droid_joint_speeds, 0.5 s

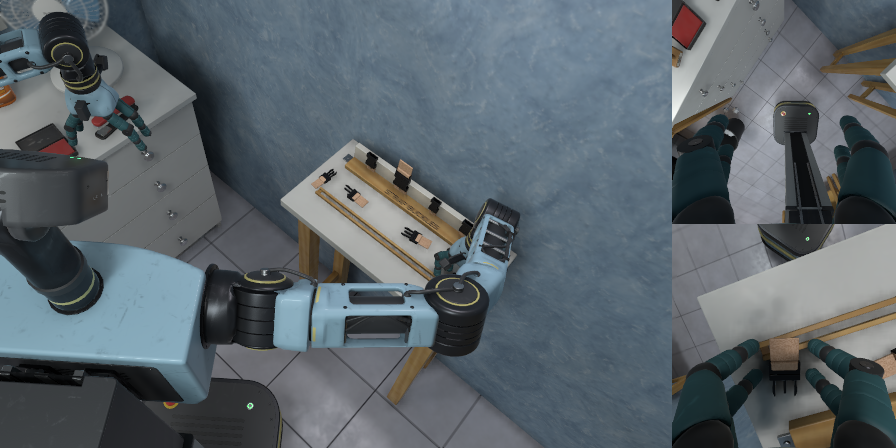R joints 41 95 -67 74 107 -76 -56, 304 -611 20, -12 15 -98, 84 54 -2, 49, tips 19 -33 131, 19 32 131, -19 32 131, -19 -32 131. L joints 115 37 -95 100 -69 96 -26, 443 117 268, 0 0 -100, 0 -100 0, 112, tips 19 66 131, 19 -66 131, -19 -66 131, -19 66 131. Torso joints 710. Base. Camera -208 -321 1043, 53 -2 -85, 5 -100 5

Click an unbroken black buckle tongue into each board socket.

[0.00, 0.00, 0.00, 0.00, 0.00, 0.00, 0.00, 0.78, 0.000, 0.019, 0.000, 0.000, -0.014, 0.001, 0.000, -0.019, 0.000, 0.000, 0.019, 0.000, 0.00, 0.00, 0.00, 0.00, 0.00, 0.00, 0.00, 0.00, 0.000, 0.000, 0.000, 0.000, 0.000, 0.000, 0.000, 0.000, 0.000, 0.000, 0.000, 0.000, 0.000, 0.000, 0.000, 0.000]
